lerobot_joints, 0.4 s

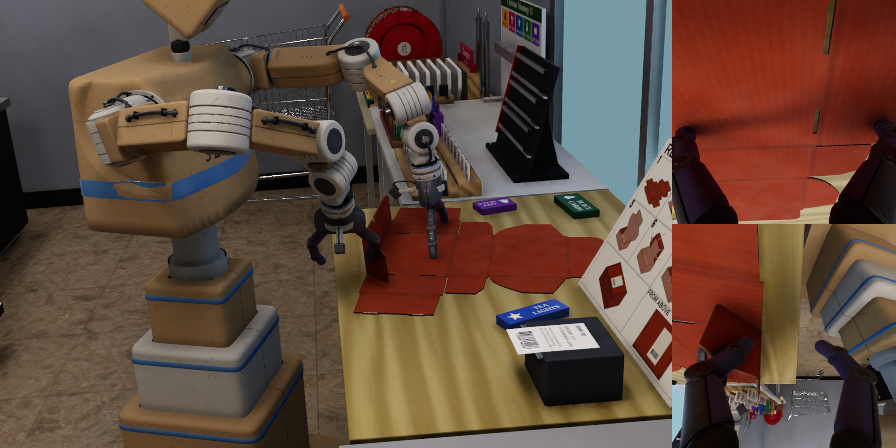R joints 108 33 -118 107 -40 20 -23, 369 -114 54, -11 49 -86, -98 -20 1, 73, tips 0 -44 146, 0 45 147. L joints 98 1 -115 62 -67 8 65, 510 126 -3, 16 1 -99, -5 100 0, 126, tips 0 101 127, 0 -103 128. Torso joints 425. Base. Camera 807 -1560 669, -28 90 -34, 96 27 -7
{"right_j1.pos": 107.7, "right_j2.pos": 33.5, "right_j3.pos": -118.0, "right_j4.pos": 107.0, "right_j5.pos": -40.2, "right_j6.pos": 20.4, "right_j7.pos": -23.4, "right_grip.pos": 58, "right_thumb_x.pos": 0.0, "right_thumb_y.pos": -44.4, "right_thumb_z.pos": 145.8, "right_index_x.pos": 0.0, "right_index_y.pos": 45.0, "right_index_z.pos": 146.7, "left_j1.pos": 98.1, "left_j2.pos": 1.4, "left_j3.pos": -115.0, "left_j4.pos": 61.5, "left_j5.pos": -66.6, "left_j6.pos": 8.2, "left_j7.pos": 65.2, "left_grip.pos": 100, "left_thumb_x.pos": 0.0, "left_thumb_y.pos": 100.8, "left_thumb_z.pos": 126.6, "left_index_x.pos": 0.0, "left_index_y.pos": -102.9, "left_index_z.pos": 128.0, "t1.pos": 424.9, "forward.pos": 0.0, "left.pos": 0.0, "turn_left.pos": 0.0}

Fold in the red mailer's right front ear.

{"right_j1.pos": 104.1, "right_j2.pos": 22.7, "right_j3.pos": -114.5, "right_j4.pos": 100.4, "right_j5.pos": -39.8, "right_j6.pos": 18.2, "right_j7.pos": -18.5, "right_grip.pos": 60, "right_thumb_x.pos": 0.0, "right_thumb_y.pos": -46.8, "right_thumb_z.pos": 146.7, "right_index_x.pos": 0.0, "right_index_y.pos": 45.4, "right_index_z.pos": 146.1, "left_j1.pos": 97.7, "left_j2.pos": -0.5, "left_j3.pos": -116.2, "left_j4.pos": 60.2, "left_j5.pos": -67.5, "left_j6.pos": 8.3, "left_j7.pos": 64.7, "left_grip.pos": 100, "left_thumb_x.pos": 0.0, "left_thumb_y.pos": 102.4, "left_thumb_z.pos": 125.5, "left_index_x.pos": 0.0, "left_index_y.pos": -96.3, "left_index_z.pos": 132.7, "t1.pos": 424.6, "forward.pos": 0.0, "left.pos": 0.0, "turn_left.pos": 0.0}
